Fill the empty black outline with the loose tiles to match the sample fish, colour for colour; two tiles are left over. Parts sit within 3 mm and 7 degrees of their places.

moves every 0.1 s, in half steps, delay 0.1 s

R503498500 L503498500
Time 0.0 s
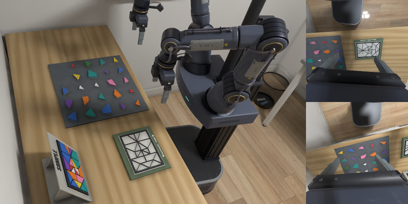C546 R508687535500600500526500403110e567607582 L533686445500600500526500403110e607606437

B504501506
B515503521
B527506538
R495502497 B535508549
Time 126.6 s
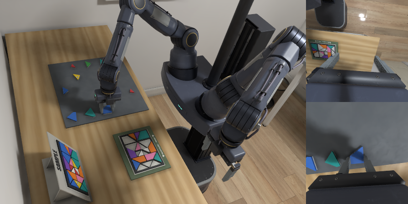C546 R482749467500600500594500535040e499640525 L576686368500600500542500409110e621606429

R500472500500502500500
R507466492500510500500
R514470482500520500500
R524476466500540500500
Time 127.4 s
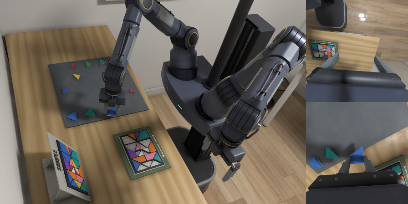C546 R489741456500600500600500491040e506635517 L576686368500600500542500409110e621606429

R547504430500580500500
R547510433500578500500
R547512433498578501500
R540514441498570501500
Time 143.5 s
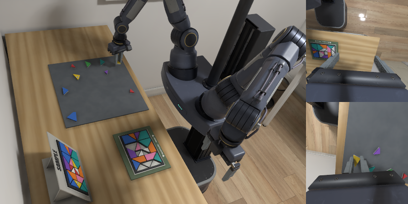C546 R489741547500600501424500435019e524613556 L576686368500600500542500409110e621606429

R538498384500492500500
R537500382497492500500
R537500385497494500500
R537498385499494498500
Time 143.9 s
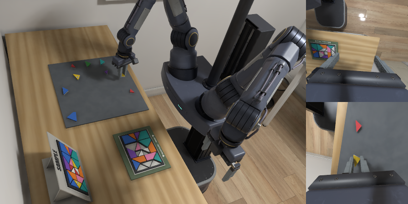C546 R496741521500600500428500430019e525612543 L576686368500600500542500409110e621606429

R537498385500492500500
R535498383498492501500
R537500382497492500500
R536500388499492498500
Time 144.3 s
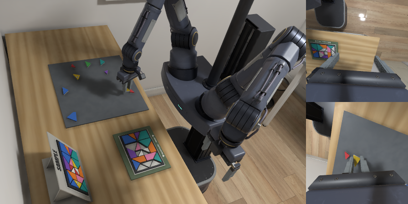C546 R504741495500600501432500426019e528613525 L576686368500600500542500409110e621606429

R537498385500492500500
R535498383498492501500e518522435
R535500386497492500500
R535500389499492498500
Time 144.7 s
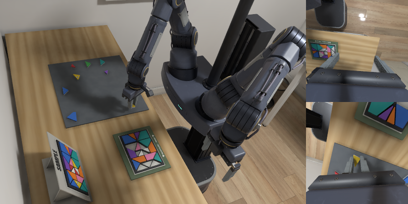C546 R511741469500600501437500423019e533617510 L576686368500600500542500409110e621606429

R537504385500492500500
R535508386498492501500
R535510386497494500500
R535510386497494500500
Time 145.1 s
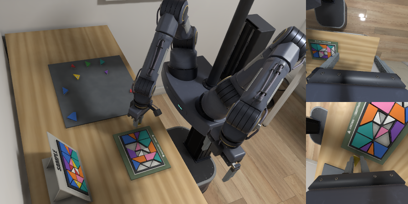C546 R519742443500600501442501419019e537625495 L576686368500600500542500409110e621606429

R530510402498494501500
R527510418498494501500
R516508446
R507506474499498498500
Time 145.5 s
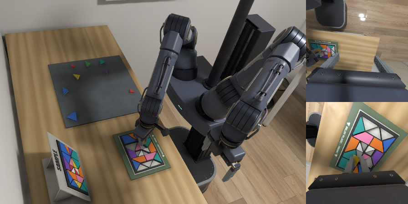C546 R525745422500600501445500417019e542636482 L576686368500600500542500409110e621606429

R502502493499498498500
hold
hold
hold
hold
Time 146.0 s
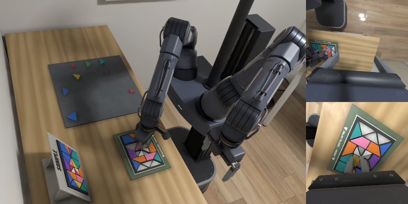C546 R526745420500600500446500416019e542639480 L576686368500600500542500409110e621606429

R500502503
R500506503
R500508503
R501506502
R502504503
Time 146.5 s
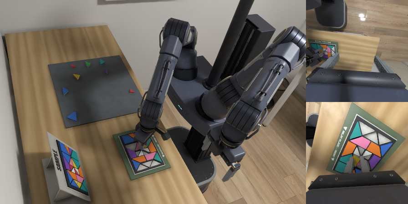C546 R526747420500600500446500416019e542640480 L576686368500600500542500409110e621606429

R502502503
hold
hold
hold
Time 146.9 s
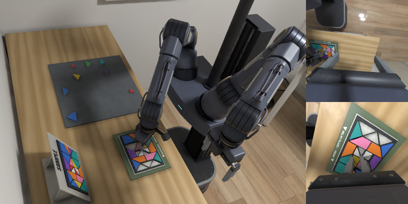C546 R526747420500600500446500416019e542640480 L576686368500600500542500409110e621606429

R500500503500500500510
R500500503500500500506
hold
hold
hold
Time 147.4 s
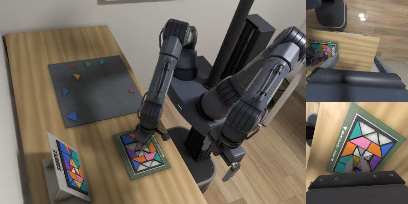C546 R526747420500600500446500416020e542640480 L576686368500600500542500409110e621606429

hold
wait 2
R501488502
R501478504
R498472517498502501500
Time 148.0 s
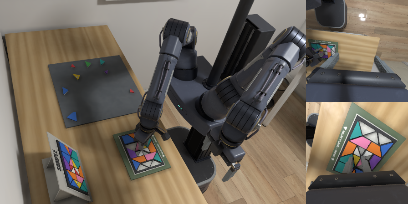C546 R526746420500600500446500416025e542640480 L576687368500600500542500409110e621606429

R494476538498504501505
R488480568500506500500
R480486597500506500500
R477490617500508500500e478446563
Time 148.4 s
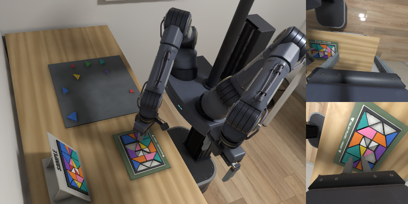C546 R523742431500600500443500418025e542632486 L576686368500600500542500409110e621606429

R476494628500510500500e478448569
R474498629502510499500e479456567
R476500631503510500500e481462566
R476504628501510502500
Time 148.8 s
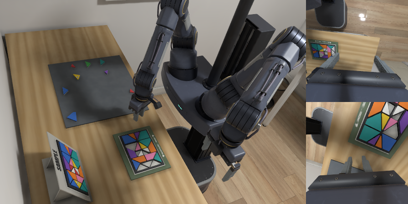C546 R518741458500600500437500422030e537621501 L576686368500600500542500409110e621606429

R476506628500510500500
R474510629500510500500
R475512627500510500500
R479512616502510499500
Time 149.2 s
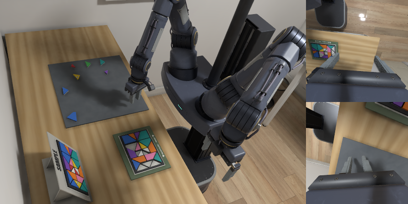C546 R513743486500600499431499427030e533615515 L576686368500600500542500409110e621606429

R483510592503508500500
R488508563501504502500
R495504532500502500500
R498502514
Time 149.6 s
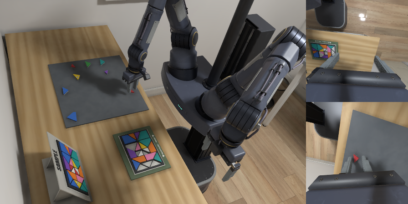C546 R509745504500600500428500431030e529613525 L576686368500600500542500409110e621606429

hold
hold
hold
R500506503
R499514506500502500500
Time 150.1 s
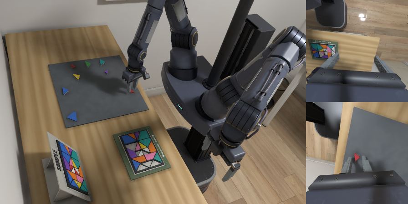C546 R509745504500600500428500431030e528613526 L576686368500600500542500409110e621606429

R501516504
R502514503
R501508502
R501504502
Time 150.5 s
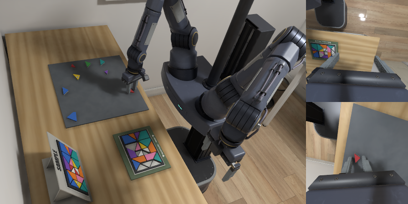C546 R509748505500600500427500431030e526615523 L576686368500600500542500409110e621606429

hold
hold
R500498503500500500478
hold
hold
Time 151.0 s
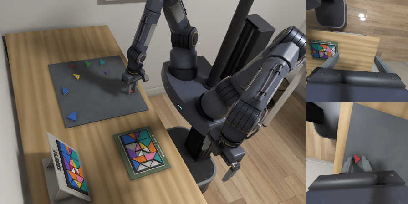C546 R509749505500600500427500431030e525616523 L576686368500600500542500409110e621606429

R501500502
hold
hold
hold
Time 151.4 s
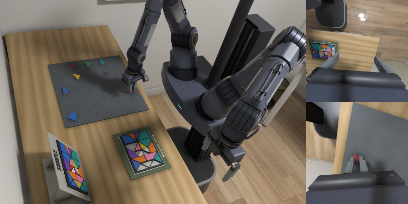C546 R509749505500600500427500431015e525616523 L576686368500600500542500409110e621606429

hold
R501484502
R502472499
R506470488500498500500
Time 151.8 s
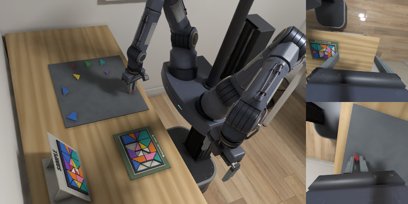C546 R509747505500600500427500431015e526615524 L576686368500600500542500409110e621606429

R508472471500496500500
R513476439500492500500
R519484411500486500500
R523490393500484500500
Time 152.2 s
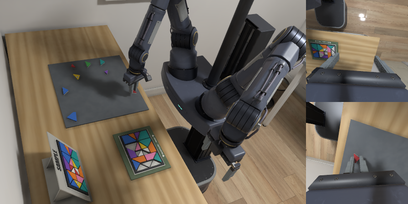C546 R511741495500600500431500428015e531612523 L576686368500600500542500409110e621606429

R525494386498484501500e513520442
R525498383498484501500
R525500383499484498500
R527500382499484498500
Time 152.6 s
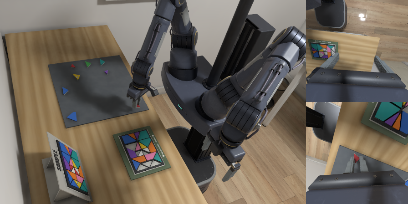C546 R516741469500600501440500420015e535616510 L576686368500600500542500409110e621606429

R527500382498484501500
R525504386498484501500
R525506386497482500500
R524510382497482500500
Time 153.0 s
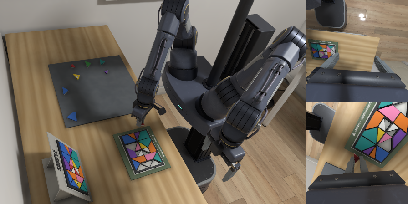C546 R522742443500600501451501413015e538624496 L576686368500600500542500409110e621606429

R525512386500484500500
R524512397500486500500
R519510417497488500500
R511508446497492500500
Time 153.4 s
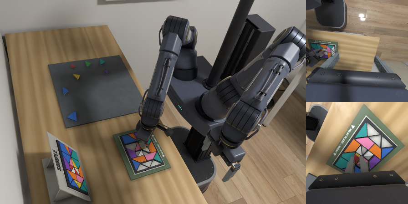C546 R527744419500600501461501408015e541638482 L576686368500600500542500409110e621606429

R506504475
R502500493
R500498500498500501500
hold
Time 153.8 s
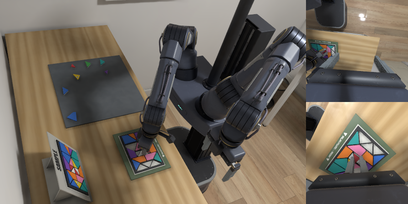C546 R528745413500600500463500407015e542644477 L576686368500600500542500409110e621606429

hold
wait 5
R500502503
R500508503
R500508503
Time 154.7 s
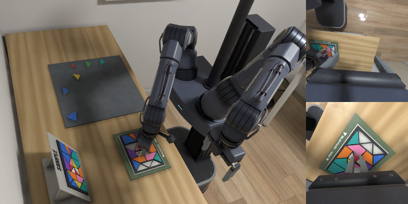C546 R527746413500600500463500407015e542644477 L576686368500600500542500409110e621606429

R500506503
hold
R502502503
hold
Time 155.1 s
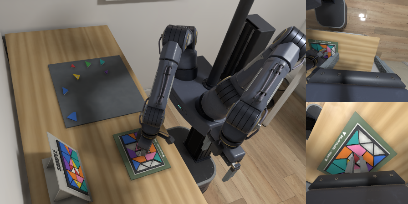C546 R527747413500600500463500407015e542645477 L576686368500600500542500409110e621606429

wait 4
R502500503
hold
hold
R502500503500500500510
R502500503500500500506
hold
hold
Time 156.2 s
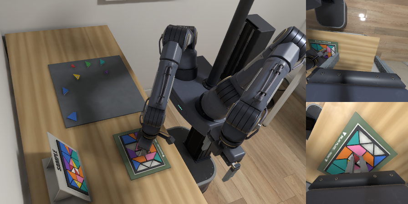C546 R527747413499600500464500407015e542645477 L576686368500600500542500409110e621606429

hold
hold
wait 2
R500488500
R498478504
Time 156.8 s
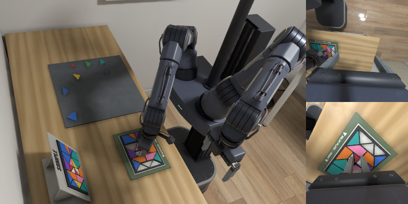C546 R528747413500600500464500407021e542645477 L576686368500600500542500409110e621606429

R489474511500502500500
R473474524500506500518
R446480545500514500500e465476530
R424484562500520500500
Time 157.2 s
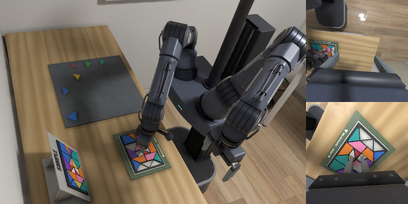C546 R525743416500600500462500408021e541641479 L576686368500600500542500409110e621606429

R411492575500524500500
R403494581500524500500
R403496581500524500500
R400498583500526500500
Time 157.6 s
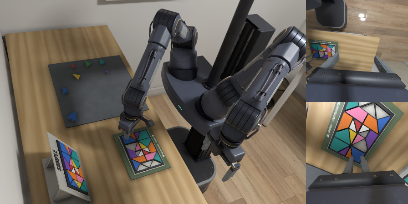C546 R506741431500600500447500415021e531635489 L576686368500600500542500409110e621606429

R402500582500526500500
R403498581500526500500
R405498583500526500500
R401500585501526502500
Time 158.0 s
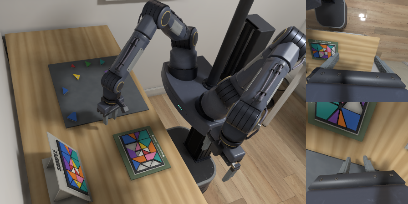C546 R485741448500600500431500427039e521634498 L576686368500600500542500409110e621606429

R400500583501526502500
R403500581500524500500
R402502582500526500500
R403506581500526500500
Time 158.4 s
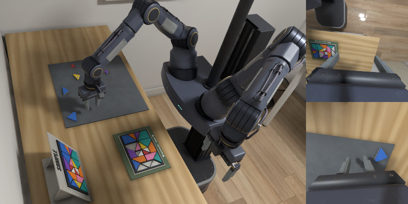C546 R463741466500600500418500442039e511636507 L576686368500600500542500409110e621606429

R405510580498524501500
R402512582500524503500
R414512572500522500500
R432512559500518500500
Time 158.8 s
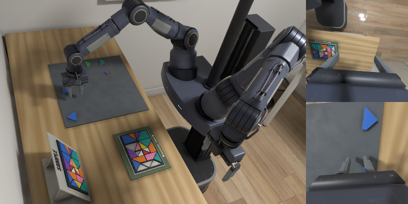C546 R441743484500600500409500459039e501644515 L576686368500600500542500409110e621606429

R454508541501512502500
R476504521500506503500
R492502509498504501500
hold
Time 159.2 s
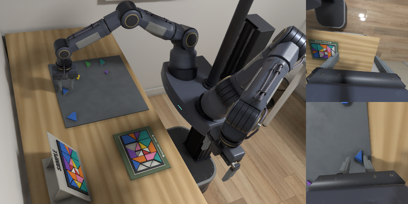C546 R430745493500600500405500468039e495651519 L576686368500600500542500409110e622606429

R503498500500500500500
hold
R501498502
hold
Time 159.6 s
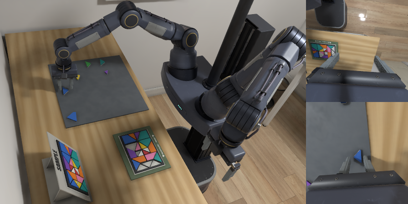C546 R430745493500600500405500469039e495651519 L576686368500600500542500409110e622606429

R501502502
R500510500
R500514500
R503514500
R503510500
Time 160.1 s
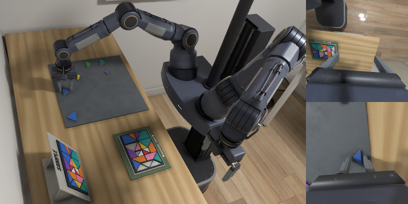C546 R430747493500600500405500469039e495652519 L576686368500600500542500409110e621606429

R501506502
hold
R501500502
R501500502500500500476
